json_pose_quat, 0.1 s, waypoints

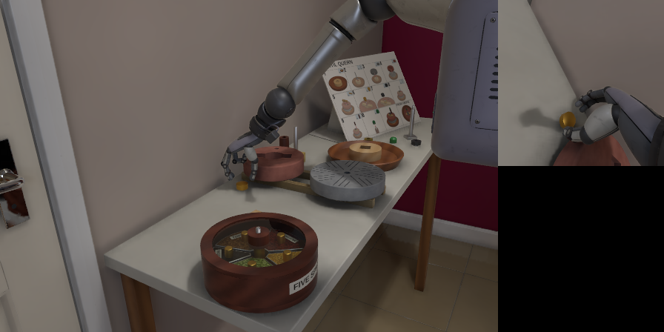R 580 -176 38, 0 1 -100, 94 33 1, 39, tips 13 14 104, 20 65 105, 6 65 105, -8 34 55. Base. Camera 30 567 418, 54 -76 -36, -83 -56 -5
{"arm": {"position": [0.580, -0.176, 0.038], "rotation": [0.000, 0.577, 0.817, 0.003], "gripper": 0.039, "thumb": [0.013, 0.014, 0.104], "index": [0.020, 0.065, 0.105], "middle": [0.006, 0.065, 0.105], "ring": [-0.008, 0.034, 0.055]}, "base": [0.000, 0.000, 0.000]}

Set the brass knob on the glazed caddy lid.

{"arm": {"position": [0.580, -0.176, 0.017], "rotation": [0.000, 0.577, 0.817, 0.004], "gripper": 0.037, "thumb": [0.013, 0.016, 0.104], "index": [0.020, 0.063, 0.105], "middle": [0.006, 0.063, 0.105]}}
